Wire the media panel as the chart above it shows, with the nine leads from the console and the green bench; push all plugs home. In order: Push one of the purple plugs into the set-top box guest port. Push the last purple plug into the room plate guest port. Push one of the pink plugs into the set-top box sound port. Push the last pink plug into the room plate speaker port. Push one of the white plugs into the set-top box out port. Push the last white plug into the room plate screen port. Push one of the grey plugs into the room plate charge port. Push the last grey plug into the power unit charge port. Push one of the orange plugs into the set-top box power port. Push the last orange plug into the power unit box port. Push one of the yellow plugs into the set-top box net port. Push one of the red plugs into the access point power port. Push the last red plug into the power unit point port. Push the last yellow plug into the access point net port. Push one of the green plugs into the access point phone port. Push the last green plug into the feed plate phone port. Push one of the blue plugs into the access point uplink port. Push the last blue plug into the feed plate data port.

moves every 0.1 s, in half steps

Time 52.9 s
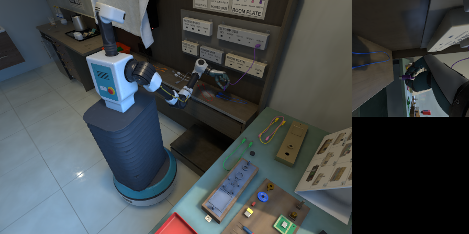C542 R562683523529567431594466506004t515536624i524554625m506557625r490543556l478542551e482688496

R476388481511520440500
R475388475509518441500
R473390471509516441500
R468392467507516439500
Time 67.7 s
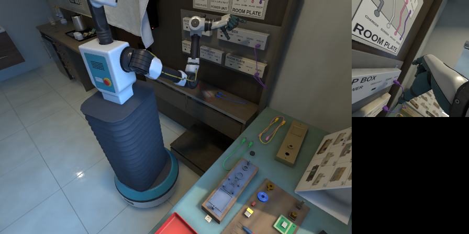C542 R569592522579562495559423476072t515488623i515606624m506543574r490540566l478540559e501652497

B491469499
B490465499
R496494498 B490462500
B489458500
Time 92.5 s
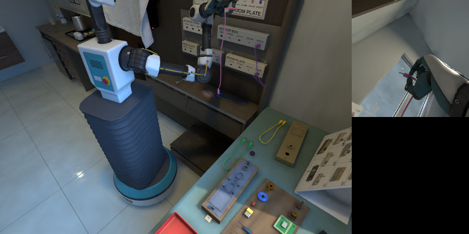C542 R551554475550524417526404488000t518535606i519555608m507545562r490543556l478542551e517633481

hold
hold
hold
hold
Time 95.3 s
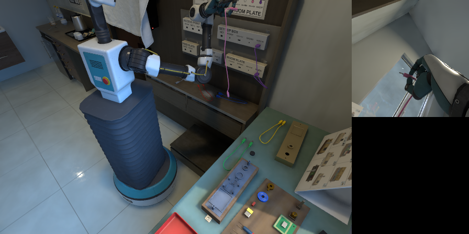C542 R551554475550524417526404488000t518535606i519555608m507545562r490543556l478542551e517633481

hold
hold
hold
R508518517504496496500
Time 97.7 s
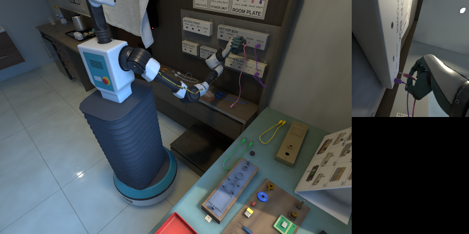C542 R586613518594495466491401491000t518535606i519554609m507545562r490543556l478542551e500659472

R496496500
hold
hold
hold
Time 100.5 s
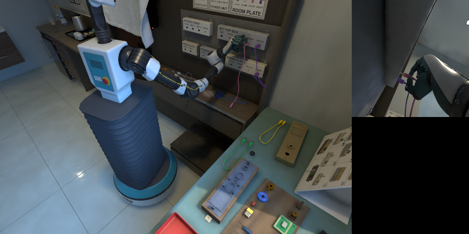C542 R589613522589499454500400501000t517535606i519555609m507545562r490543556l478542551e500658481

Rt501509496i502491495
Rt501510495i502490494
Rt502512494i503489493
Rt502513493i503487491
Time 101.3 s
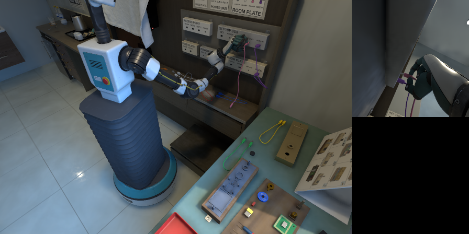C542 R589613522589499454500400501000t517535606i519555609m507545562r490543556l478542551e500658481

R503500506t503519488i504482486
R507500509
R510502513
R510502513
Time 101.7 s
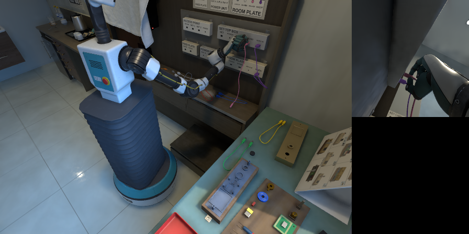C542 R590613523588499453500400501000t516536606i519555609m507545562r490543556l478542551e501657483

R512502515
hold
hold
R507502509
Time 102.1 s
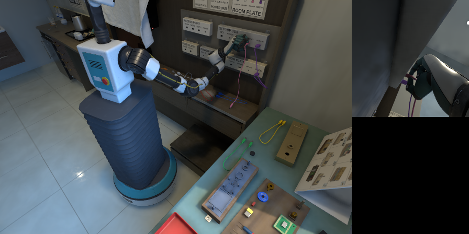C542 R591614524589499454500400501000t516536606i519555609m507545562r490543556l478542551e501657484

hold
hold
R500498504t503514493i503486491
R498496500t501504498i501496498
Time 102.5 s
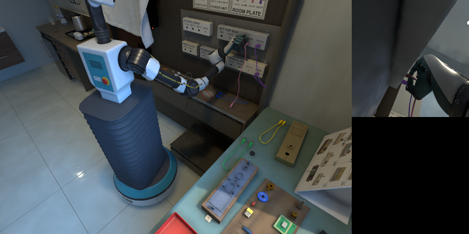C542 R591614524589499454500400501000t516536606i519555609m507545562r490543556l478542551e501657484

R498496500t500499500i500501500
R496496500t500496501i500503500
R487496506t500494501i499506500m500500501
R471496511t500489501i498515499m500499505r500500503l500498504
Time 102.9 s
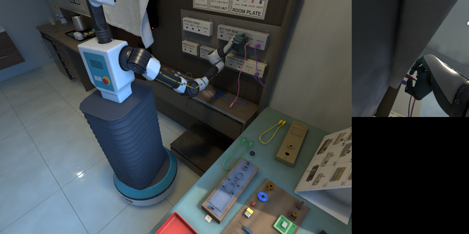C542 R590614525589499454500400501005t516532607i518558609m507545563r490543556l478542551e500657484

R447494516t500492501i498511499m500499506r500499504l500499503
R427494516502498502500t501497499i499506499m499500506r500496505l501498506
R410498504503494512500m499500506r500498505l501499504
R406504487504492522500t501501499m500499505r500500504l501499504
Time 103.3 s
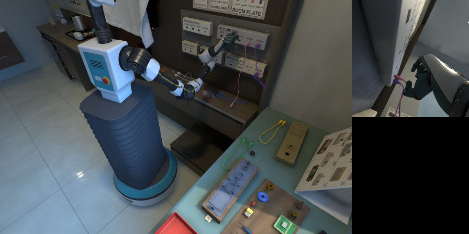C542 R575614527590505456506400500016t517525606i517569608m506544571r490540563l479539557e494663483

R418522471500490536500m500499504r500501503l500500502
R440540465493488547500r500500502
R466556470486486552500l500500501
R486566480480484551500r500499501
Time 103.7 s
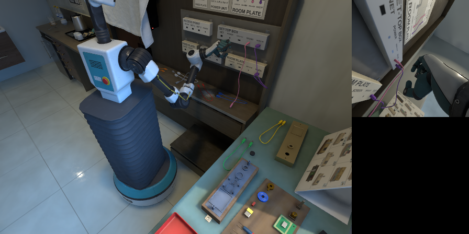C542 R565623521588529463533406506015t517526606i517569608m506543574r490540565l479539559e486671474

R495572491475480549500r500500501
R498574496471478548500
R500576502469476544500
R501576506467472542500
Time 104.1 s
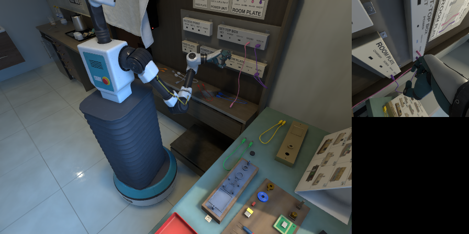C542 R564639520580551468560425530015t517526606i517569608m506543574r490540566l479539560e484672465

R499578510466470540500
R499578510464468536500
R497580510464468534500
R497580508463466532500
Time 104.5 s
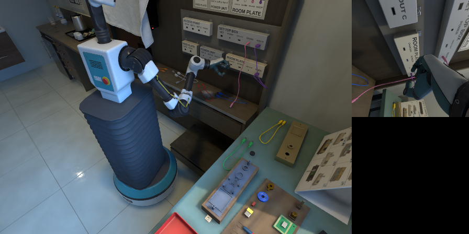C542 R564659523570564470565458563015t517526606i517569608m506543574r490540566l479539560e485671457

R495582507465464532500
R494582505465460530500
R496582500467460530500
R498584496467458528500
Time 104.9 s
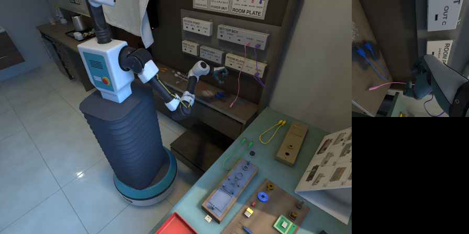C542 R564677523564571471550490586015t517526606i517569608m506543574r490540566l479539560e488668449

R501584488467458526500
R504586479469456526500
R514584468470454523500
R526582459474454521500
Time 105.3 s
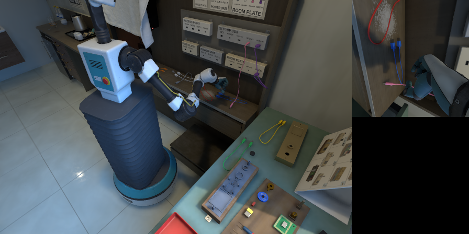C542 R566696518561575474520517597015t517526606i517569608m506543574r490540566l479539560e493660440

R533568454480460516500
R533550456485468512500
R521524471493482505500
hold
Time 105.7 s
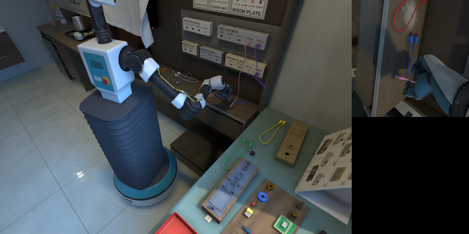C542 R572705511560577479500527596015t517526606i517569608m506543574r490540566l479539560e499651434

R498498500
R498496502500500500500
hold
hold
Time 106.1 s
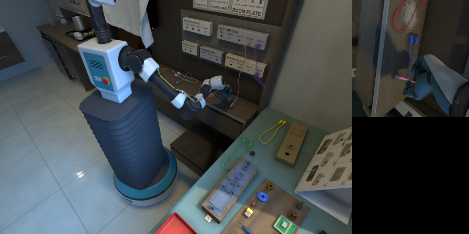C542 R572705511560577479500527596015t517526606i517569608m506543574r490540566l479539560e499651434

hold
hold
R498498502
hold
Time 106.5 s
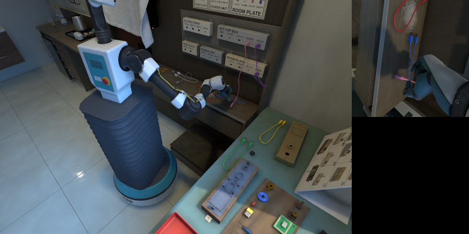C542 R572705511560577479500527596015t517526606i517569608m506543574r490540566l479539560e499651434

hold
hold
R506514497498498500500
R514530496496498500500
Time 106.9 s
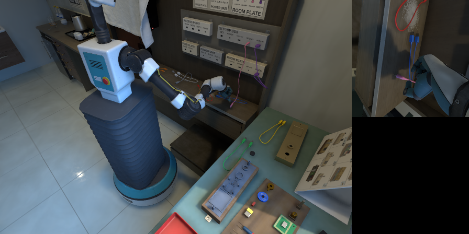C542 R572706511560577479500527596015t517526606i517569608m506543574r490540566l479539560e498652435

R519540494496498500500
R521538494
R519530494498498500500
R513518494
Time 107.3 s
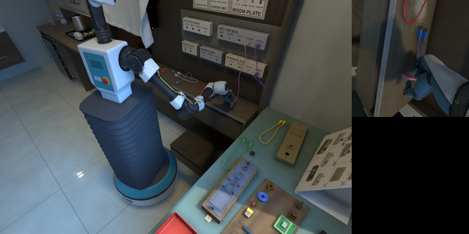C542 R577715510560577478498529596015t517526606i517569608m506543574r490540566l479539560e496658441

R506508497
hold
R498496500
hold
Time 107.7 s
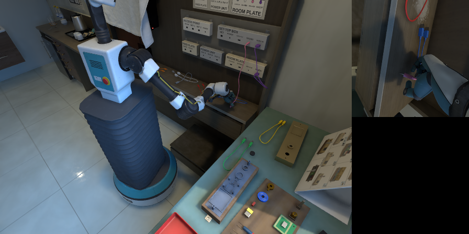C542 R578716510560577478498529596015t517526606i517569608m506543574r490540566l479539560e496658442

hold
hold
Rt500505500i500495500
hold
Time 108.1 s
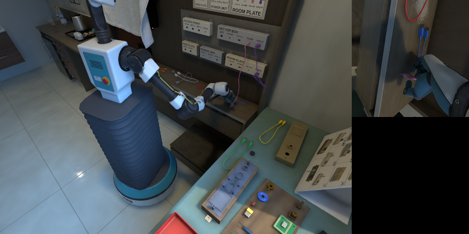C542 R578716509560577478498529596012t517528606i517566608m506543574r490540566l479539560e496658442

Ri500495500
Ri500495500
Ri500495500
Rt501501500i501495500
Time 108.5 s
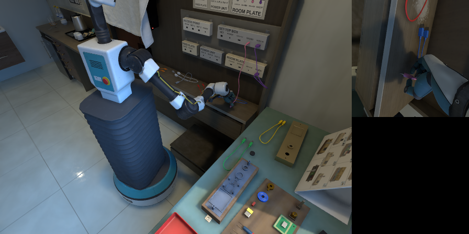C542 R578716509560577478498529596006t517531606i518561608m506543574r490540566l479539560e496658442

Rt501503500i501495500
Rt500504500i501495500
Rt500504500i501495500
Rt500503500i500497500
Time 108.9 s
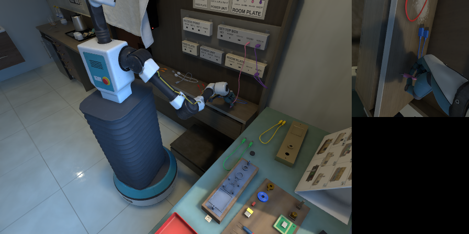C542 R578716509560577478498529596001t518534607i519556609m506543574r490540566l479539560e496658442

Rt500500499i500498498
Rt500503498i500496497m500500498r500500498l500500498
R498496500t501505497i501494496m500500497r500500497l501500497
R498488500i501495497m500500497r500500497
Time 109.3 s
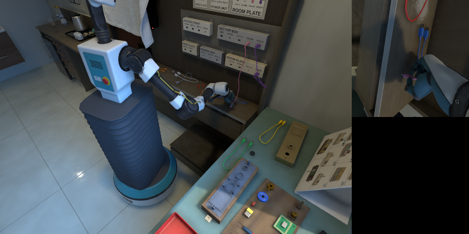C542 R578716509560577478498529596000t518534606i519555607m506543572r490540564l479539557e496658442

R496478500t501506497i501494497m500500497r500500497l501501497
R494466503m500500497r500500497
R492456503m500500497r500500497l500500498
R490452503m500500497r500500497l500500498
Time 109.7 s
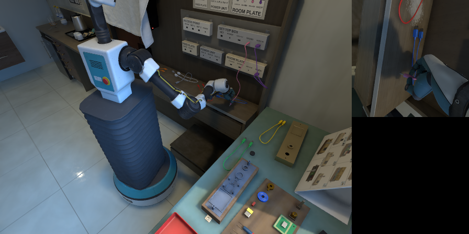C542 R577710510560577478498529596000t518535606i519555608m506543569r490540561l479540555e498655439

R490458503
R494474503m500500497r500501497l500501498
R496488500
hold
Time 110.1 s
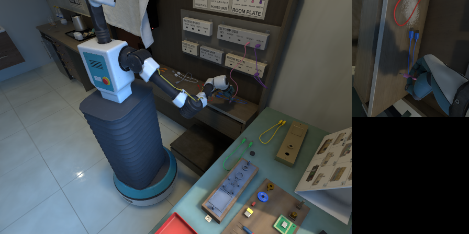C542 R576705510560577478498529596000t518535606i519555608m506543565r490541557l479541552e500651436

Rm500501498r499501499l500501499
hold
hold
R494496505502502500500m500501499r500501499l500501499
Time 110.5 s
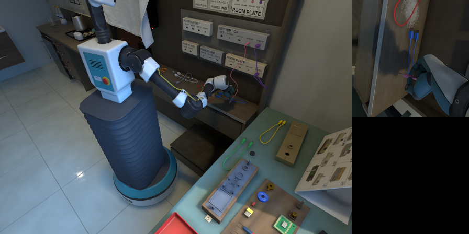C542 R576705510560577478498529596000t518535606i519555608m506544563r490542557l478541552e500651436

R474496521512508503500t501510495i502490495m500501500r500501500
R452496542523518505500t501515492i503486491
R432492560533528508500
R422486571539534510500t502516491i503485490r500501500
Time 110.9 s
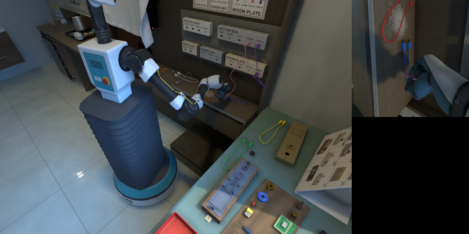C542 R566704520554583484511512599000t518535606i519555608m506545563r490543557l478542551e496656437

R427476569541538509500t502514493i503487492r500501499
R441466561543542507500t502515492i503486491
R459456549543544503500t502516491i504485490
R472448535540546501500
